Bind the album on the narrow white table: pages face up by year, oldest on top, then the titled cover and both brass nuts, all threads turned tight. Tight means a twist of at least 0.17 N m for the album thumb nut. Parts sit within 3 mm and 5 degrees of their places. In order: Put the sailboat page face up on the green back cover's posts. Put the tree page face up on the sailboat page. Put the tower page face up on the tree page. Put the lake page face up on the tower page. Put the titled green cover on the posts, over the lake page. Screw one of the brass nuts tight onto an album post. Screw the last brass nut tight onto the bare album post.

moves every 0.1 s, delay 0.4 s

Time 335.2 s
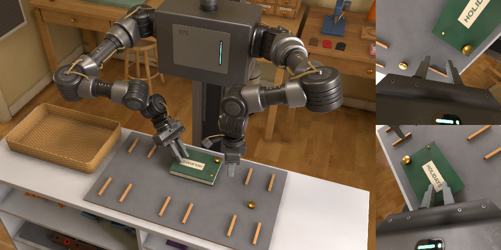C541 R494749492548576457434500425020e398690527 L534744473500600500495500600041e588651461

L516507471500447500500e508496503
L514510474500453500500
L512513477499463500500
L509516484499479500500
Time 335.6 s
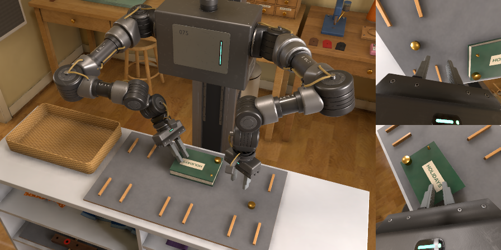C541 R494749492548576457434500425020e398690527 L541746460500600500426499567041e597654462

L506513490
L503508495
hold
hold
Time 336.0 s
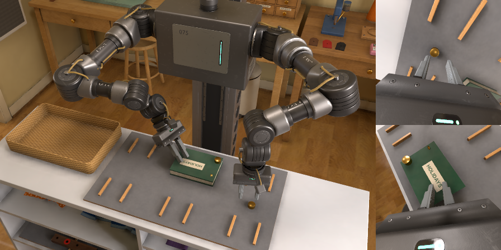C541 R494749492548576457434500425020e398690527 L546750449500600500400500506041e600656463

hold
hold
L501503501
L501506502
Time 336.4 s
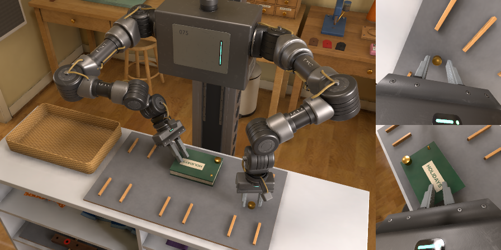C541 R494749492548576457434500425020e398690527 L548754446500600500400500500041e601658462

L501508502
L501506500
hold
L500501500
hold
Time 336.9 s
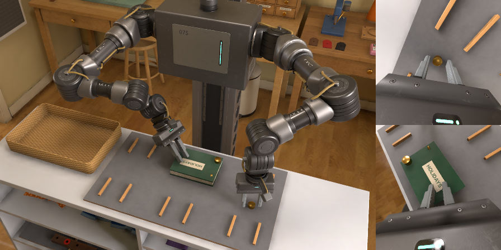C541 R494749492548576457434500425020e398690527 L548755446500600500400500500041e601659462

L500500500500500500476
L500500500
hold
hold
hold
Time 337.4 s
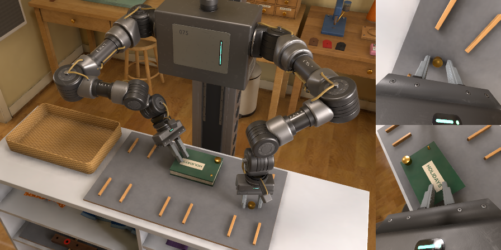C541 R494749492548576457434500425020e398690527 L548756446500600500400500500041e601660462

hold
hold
L500500500500500500490
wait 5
R500501500 L500491500500495500500
R500502500 L500482501501488500500
L497472502500473500500
L493469505500460499500e495478502
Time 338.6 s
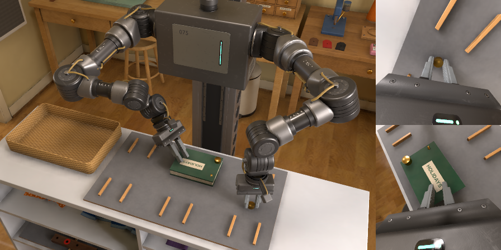C541 R494749492548576457434500425020e398690527 L548756446500600500400500500023e601660462

L486472511500452499500e489475501
L479478516501449500500e484479500
L473488521501447500500e478484498
L471495523500447500500e475492496
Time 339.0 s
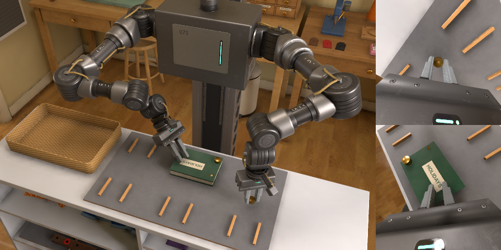C541 R494749492548576457434500425020e398690527 L548748447499600499403499474023e602657463

L470499524500447500500e474499495
L470500524500448500500e474503495
L471500524501448500500e471498497
L471500524500449500500e468492499
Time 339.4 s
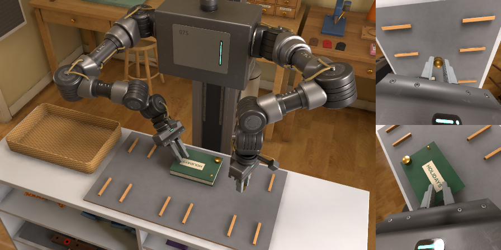C541 R494749492548576457434500425020e398690527 L539741454500600500445500417023e596649463

L471500523500449500500e469495499
L474500521500453500500e473501499
L480500516500463501500e479503500
L486500511500475501500
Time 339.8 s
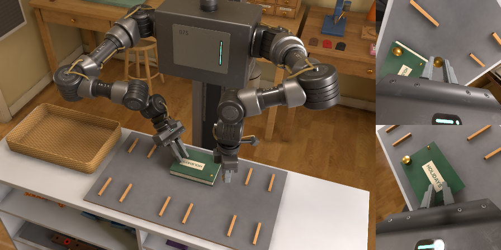C541 R494749492548576457434500425020e398690527 L527741464500600500515500401023e584648461

L493500506501487501500
L497500502501495500500
hold
L500500499
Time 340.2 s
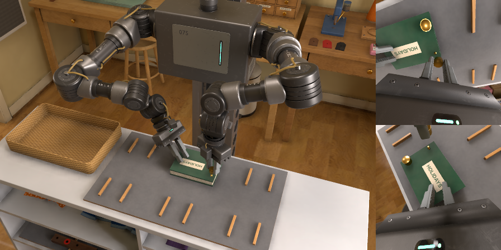C541 R494749492549576457434500425020e398690527 L517741472500600500568499426023e573647461

hold
hold
R500503500 L502507502
L504514504
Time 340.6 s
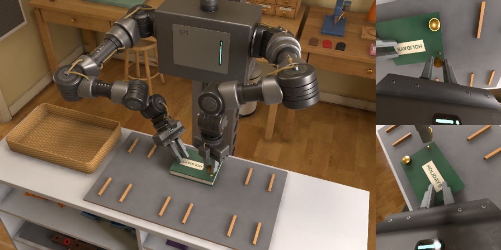C541 R494749492548576457434500425020e398690527 L516741473500600500573500432023e571648461

R500504500 L504517503
L503515501
L501511500
L500507500
hold
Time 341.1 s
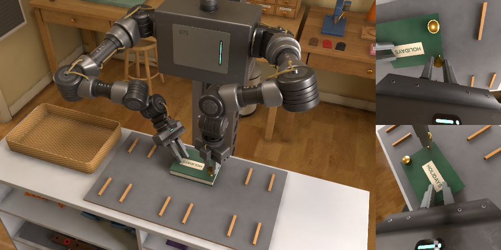C541 R494749492549576456434500425020e398690528 L517744474500600500573500432023e571650461

hold
hold
L500500499500524500500
L500500499500548500500e498494501
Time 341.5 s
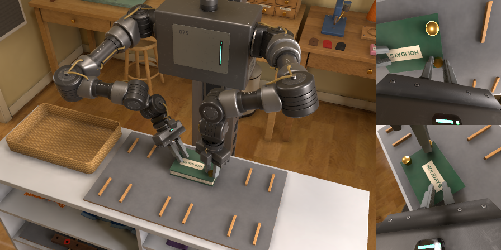C541 R494749492549576456434500425020e398690528 L518748474500600501573500432023e571653460

L500501500500561500500
L500501500500561500500
L500501500500561500500e498493501
L500501500500563500500
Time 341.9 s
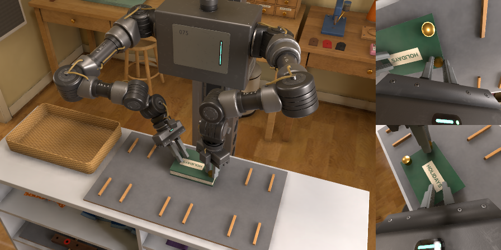C541 R494749492549576456434500425020e398690528 L518748474500600501556500417023e571654460

L500501500500563500500
L500501501500561500500e499493501
L500501501500562500500
L500501501501562500500
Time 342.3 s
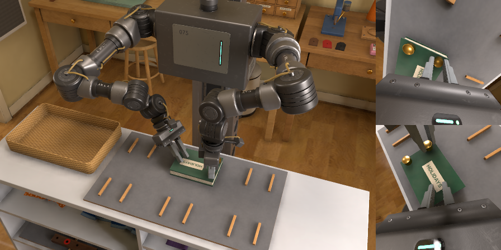C541 R494749492549576456434500425020e398690528 L518748474500600500473500404022e570651461

L501501501501563500500e497493502
L501501501501562500500
L501501501500562500500
L501501501500562500500e497494502
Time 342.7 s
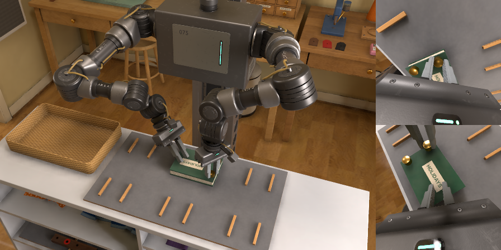C541 R494749492549576456434500425020e398690528 L517748474500600499409500458022e568648461

L501501501500563500500
L501501501500563499500
L502501501500562499500e496493502
L502501501501562499500
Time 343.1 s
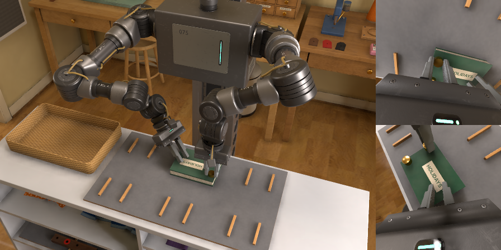C541 R494749492549576456434500425020e398690528 L517748474500600500410500543022e568646462

L502501500501563499500
L502501500500563499500e497494502
L502501500500561500500e501501500
L502501500500561500500
